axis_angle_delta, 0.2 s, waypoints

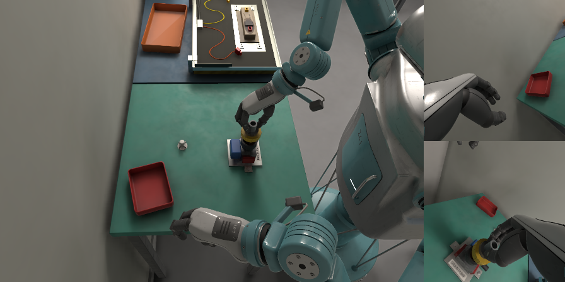R 465 -44 139, 0 0 -100, 98 21 0, 12, tips 16 32 124, 24 60 126, 6 58 125. L 593 276 218, 34 -4 -94, -91 26 -34, 26, tips 15 -26 124, 24 -67 125, 7 -67 125. Base. Camera 572 425 767, 0 -55 -84, -100 -4 3

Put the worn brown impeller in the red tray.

right position: 0.4 -3.1 2.3; rotation: -0.10 -0.99 -0.02 1.4; gripper: 0.0; thumb: 0.1 1.3 -0.4; index: -0.1 -0.7 -0.2; middle: 0.0 -0.6 -0.3
left position: -1.1 -2.5 -0.5; rotation: 0.25 0.65 -0.72 1.8; gripper: 2.7; thumb: 0.0 0.0 0.0; index: 0.0 0.0 0.0; middle: 0.0 0.0 0.0
